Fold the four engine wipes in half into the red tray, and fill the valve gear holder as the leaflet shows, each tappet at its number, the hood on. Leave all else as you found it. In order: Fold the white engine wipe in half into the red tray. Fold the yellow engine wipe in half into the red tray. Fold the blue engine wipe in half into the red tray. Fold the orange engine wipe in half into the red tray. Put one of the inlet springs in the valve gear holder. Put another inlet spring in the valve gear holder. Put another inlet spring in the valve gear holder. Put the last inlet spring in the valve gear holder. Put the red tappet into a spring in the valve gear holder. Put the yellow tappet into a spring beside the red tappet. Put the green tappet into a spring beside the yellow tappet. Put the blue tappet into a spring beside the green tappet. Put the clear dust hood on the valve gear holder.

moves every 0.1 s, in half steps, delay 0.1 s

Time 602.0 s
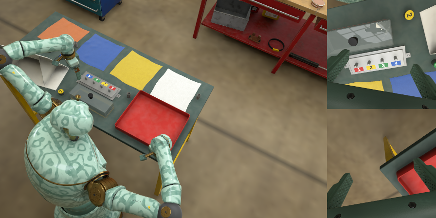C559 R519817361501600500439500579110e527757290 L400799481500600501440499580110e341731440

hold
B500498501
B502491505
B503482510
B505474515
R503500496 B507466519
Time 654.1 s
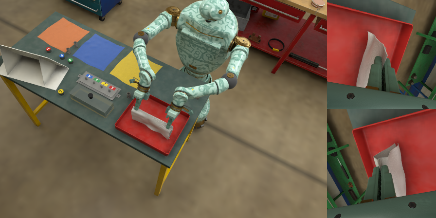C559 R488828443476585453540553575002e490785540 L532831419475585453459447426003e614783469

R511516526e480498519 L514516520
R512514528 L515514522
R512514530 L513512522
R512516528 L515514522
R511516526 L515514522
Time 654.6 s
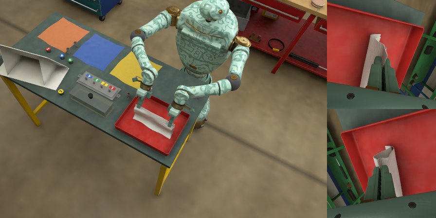C559 R492833450476585453540553575002e485786545 L535836425475585453459447426003e619784467

R511518526 L515514522
R511518526 L514516520
R510520524 L512518519
R509520522 L511518517
R509522522 L512518516
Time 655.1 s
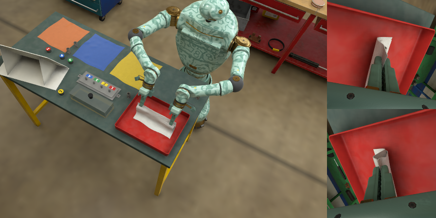C559 R495838456476585453540553575002e481788548 L538840430474585453459447426003e623785466

R509524522 L512520516
R509524522 L512522516
R511524522 L512522516
R509522522 L512520516
R509522522 L512518516
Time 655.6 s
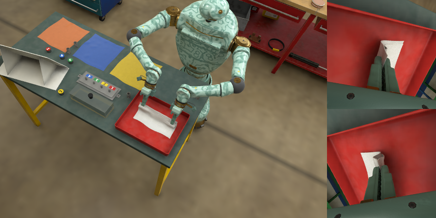C559 R498844461476585453540553575002e479791551 L540846434474585454459447426003e626787465

R508522521 L511516517
R508522521 L511516517
R507520519 L512516514
R506516517 L511512513
R504512513 L509508509
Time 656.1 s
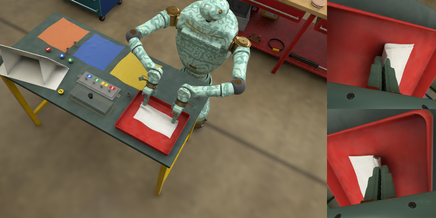C559 R500850465476585453540553575002e477793553 L542850438474585454459447426003e628789465

R503508510 L507506505
L504502504
hold
L503498501
hold
R499500503500502500516 L503498501499498498515
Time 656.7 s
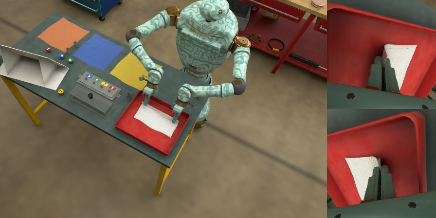C559 R501852467476585453540553575002e477794553 L543852440474585454460447425003e629790465

hold
R500498504 L501498502500500500500
hold
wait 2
L501498502
R503492505 L503492505500500500503
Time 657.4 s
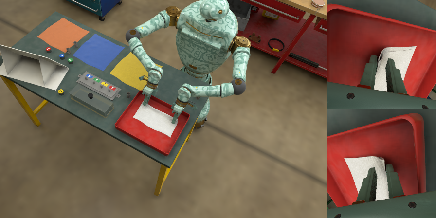C559 R501852467475585453541553575018e477794554 L543852439475585453460447425018e628790465

R507484510500500500506 L507484510500500500506e504484498
R509478513e496480504 L507478514e508478498
R509474518 L509474518
R509470518 L509470518
R508466516500500500505 L509466518500500500506
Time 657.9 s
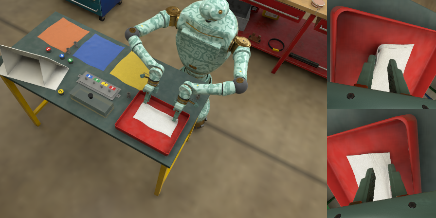C559 R502848470475585453541553575024e476791555 L545847442475585453460447425024e630786464

R512458521 L511458522
R517452530502500499507 L514450529502500499507
R521458539507500496500 L521458539509500496500
R526472543514500493508 L527472545514500493508
R532480547520500490500 L528480548518500491500
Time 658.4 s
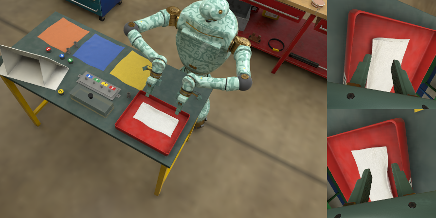C559 R506837477476586455541551576036e474784558 L549837449476586455459449424037e633778464

R533484548522500489508 L531482554522500489508
R535486552522500489500 L536484558523500488500
R536486556521500488509 L538486559523498488508
R542488557522500487500 L542488562523498488500
R543490559523500488508 L544488565521500488508
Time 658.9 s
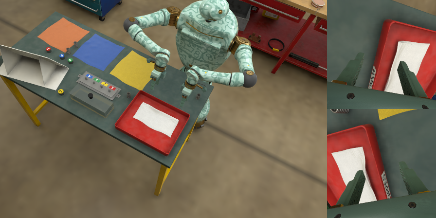C559 R515832491485595472545532583061e474776559 L558832464485595472455468416061e638771465

R544492561523500488500 L547490568521500488500
R547492564522500487507 L549492572523500488508
R550494565521500488500 L552494573523500488500
R548496561520500490504 L550496569522500489503
R540498549516500492500 L541498556516500492500
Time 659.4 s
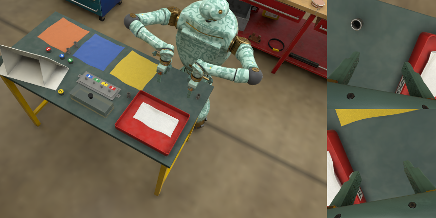C559 R527830507496599491547510588076e475770560 L571830482495600491453490412077e643766466

R528500535513500494500 L529498541513500494500
R516500519 L516500523
hold
hold
hold
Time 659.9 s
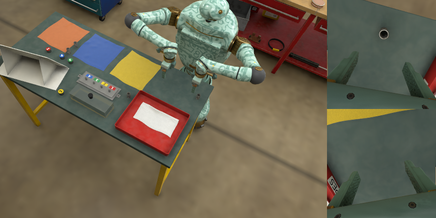C559 R533830515500600500548500588080e476768559 L578830491500600500453500412080e646765467

B500498500
B500491501
B501481501
B501471501
L495498503499500498500 B501462502
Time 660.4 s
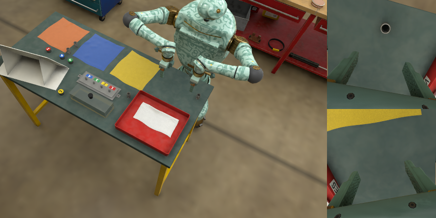C559 R529830518500600500547500588080e472768561 L574830494500600500453500412080e643765468

B502454503
B502448503
B502443503
B502440503
R499498503 B503439503
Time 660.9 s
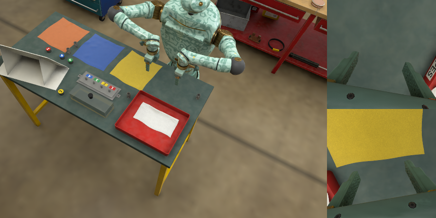C559 R504830530500600500546500589080e450768571 L550830506500600500454500411080e621765481

B503440503
B502441504
B502445503
B502451502
B502458502
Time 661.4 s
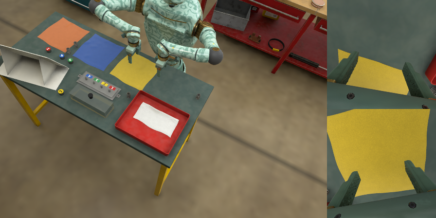C559 R476830543500600500545500589080e421768584 L522830520500600500455500411080e593765496

B501466502
B501475502
B501485501
hold
hold
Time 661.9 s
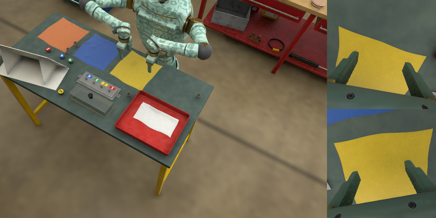C559 R464830549500600500545500589080e406768591 L509830526501600500455500411080e578765503

hold
hold
hold
hold
hold
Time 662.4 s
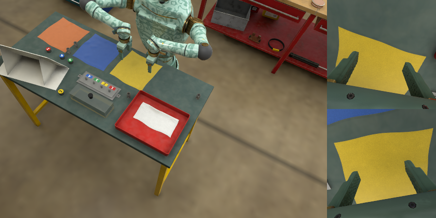C559 R464830549500600500545500589080e406768591 L510830526500600500455500411080e578765503

R495512507500502500500 L492512502500502500500
R487526515500504500500 L484526504500504500500
R483538520500506500500 L479538503500506500500
R483544520500508500500 L479544503500508500500
R486546516500508500500 L483546502498508501500
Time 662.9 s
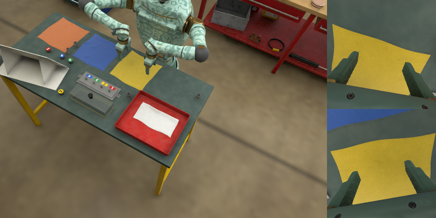C559 R461837552500600500548500588080e404772593 L506837526501600501452501412080e575768502

R491550513500506500500 L487548502498508501500
R495550507500504500500 L495550503
R499548503500504500500 L500550500500502500500
R501544502 L503544501
R501536502 L501536502
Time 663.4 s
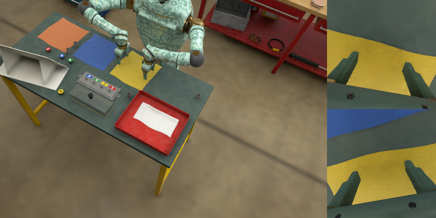C559 R459850554500600500552500585080e401781594 L504850526500600500448500415080e570778501

R501524502 L501526502
R500516500 L501516502
R500510500 L500510500
R501508502 L500508500
R501506502 L500506500
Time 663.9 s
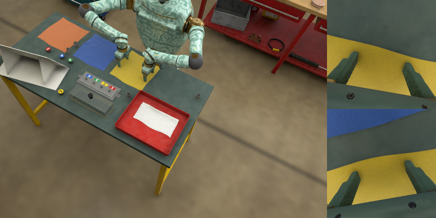C559 R459856554500600500552500585080e401785593 L504856526500600500448500415079e569783500

R501506502 L501506502
R501506502500500500497
R501504502502500499490
hold
R500504500502500499509
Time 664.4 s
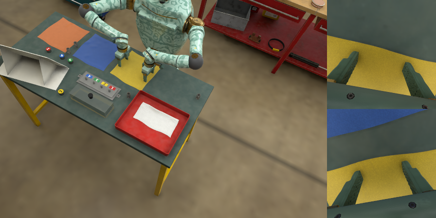C559 R459856554500600500552500585071e401786593 L504856527499600499448499415080e569783500

hold
hold
R499506498500500500494 L500506500502500499494
hold
hold
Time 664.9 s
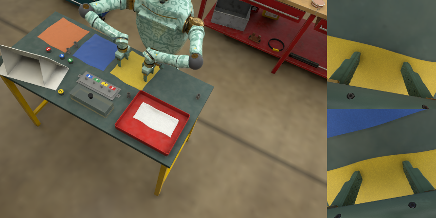C559 R460856554499600499552501585074e401786593 L504856526499600499448498415074e569783500

hold
R500504500501500497494 L501504502504500498494
hold
hold
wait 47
R501504502502500499493 L504506503502500499493
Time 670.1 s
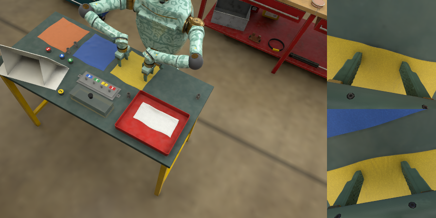C559 R459856554500600499552501585068e401786593 L504856526499600499448499415068e569783500

hold
hold
hold
R501506502502500499494 L502504504504500498494
hold
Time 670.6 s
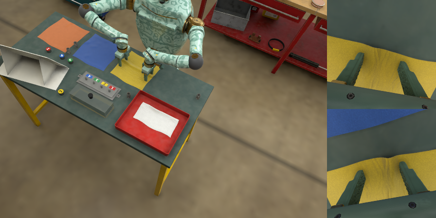C559 R459856554500600500552501585061e401786593 L504856526499600499448499415062e569783500

L502506504502500499497
R501504502502500499493 L502506504501500497493
hold
hold
R502504504502500499494 L504504503504500498493
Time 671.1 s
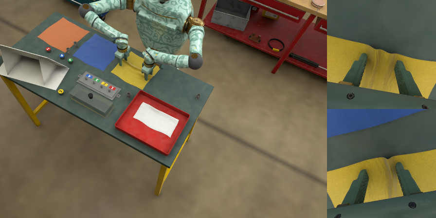C559 R459856553499600500552500585049e401785593 L503856526500600499448499415050e569783500

hold
hold
R502504504499500498493 L504506504502500499494
hold
R502504504502500499500
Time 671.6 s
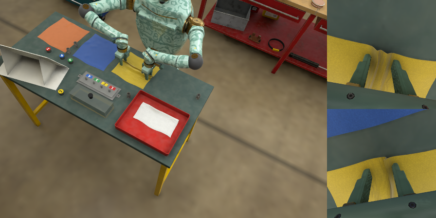C559 R459856553500600499552501585037e401786593 L503856526500600499448499415037e569783500

R502504504502500499494 L502506504502500499493
hold
hold
R501504502502500499493 L504504503504500498494
hold
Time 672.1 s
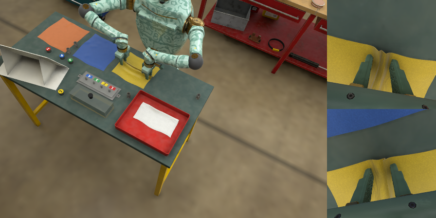C559 R459856554500600499552501585031e401786593 L503856526499600499448499415031e569783500

L502506504502500499497
hold
R501506502500500500494 L502506504502500499496
hold
R501504502502500499500
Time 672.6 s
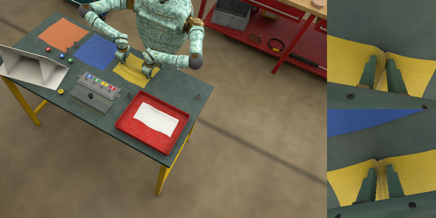C559 R459856554500600499552501585019e401786593 L503856526500600499448499415019e569783500

hold
R501504502502500499493 L504504503502500499493
hold
L502506504
hold
R501504502500500500496 L502504504502500499495
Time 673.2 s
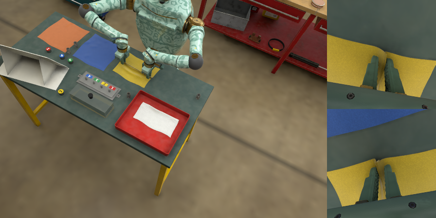C559 R459856553500600500552500585012e401786593 L504856526499600499448499415013e569783500

hold
hold
hold
R501504502502500499495 L503506501502500499495
hold
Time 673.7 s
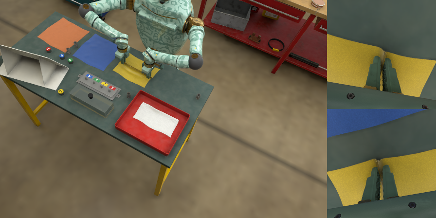C559 R459856554499600500552500585003e401785593 L504856526500600500448500415003e569783500

hold
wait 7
R501504502500500500515 L503506501500500500515
hold
hold
hold
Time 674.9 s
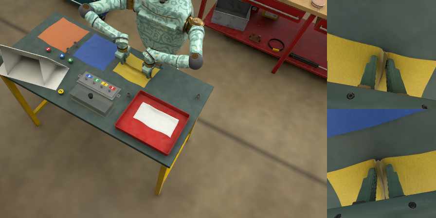C559 R460856554499600500552501585018e401786593 L504856527500600500448500415018e569783500

R500504500501500497518 L499506498499500498518
hold
R497506499500500500500
hold
R497504499500500500518 L498506496502500499519
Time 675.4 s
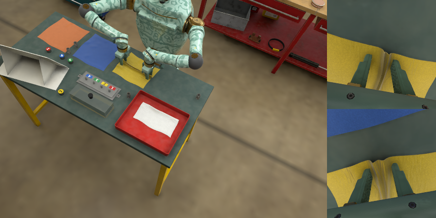C559 R460856554500600500552500585036e401786593 L504856527500600499448500415035e569783500

hold
L500506496
hold
R499504498502500499517 L500506496500500500516
hold
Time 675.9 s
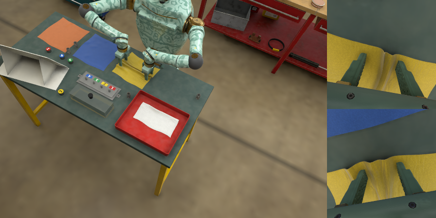C559 R460856554500600500552500585067e401786593 L504856527500600500447500415067e569783500

hold
hold
R499500498 L498500496
R499490498 L498490496
R500482500500500500494 L500482500502500499495
R501476502 L501476502
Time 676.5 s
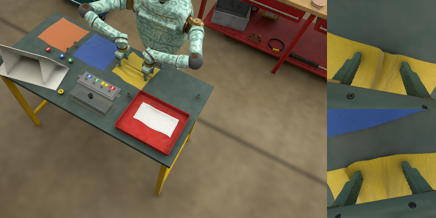C559 R459855553500600500552500585069e401785593 L504855526500600500447500415069e569782500

R501480502500500500482 L501478502500500500482
R500488500 L500488500
L500496500
hold
hold
hold
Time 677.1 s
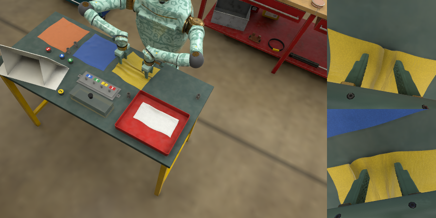C559 R459852554500600500552500585046e401782594 L504851526500600500447500415046e570779500

hold
R501500497500502500503 L497500499500500500503
R501500493500502500506 L494502496500500500506
R502502490 L492502493500502500500
R501504493 L492504493
R501510497 L496510497
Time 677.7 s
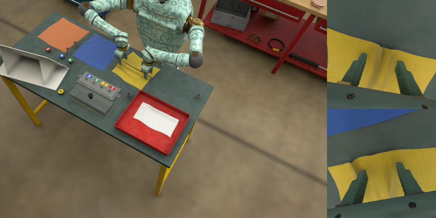C559 R460852552500600500553500585052e402782593 L503851525500600500447500415052e569780500

R500516500500502500500 L498516501
R500518500 L500518500
R500516500 L502516499
R501512502 L501512502
R501508502 L501508502
